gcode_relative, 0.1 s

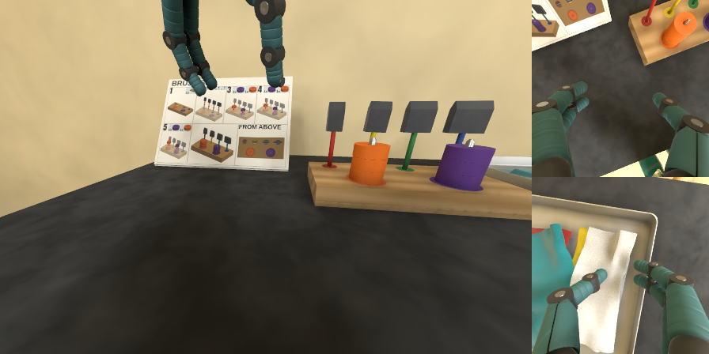R 444 -733 75, 4 -37 -93, -100 -8 -1, 36, tips 0 -27 146, 12 26 147, -12 26 146. L 432 38 200, 36 -21 -91, -53 -85 -1, 92, tips 0 55 145, 12 -54 147, -12 -54 147. Base. Head 0 20. Camera 193 0 159, 94 0 -34, 0 -100 0

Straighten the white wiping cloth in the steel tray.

T1 G91 G1 X-0.1 Y-0.1 Z9.5 A0.0 B0.0 C0.0 S39.4
T2 G91 G1 X0.0 Y0.0 Z0.0 A0.0 B0.0 C0.0 S91.9
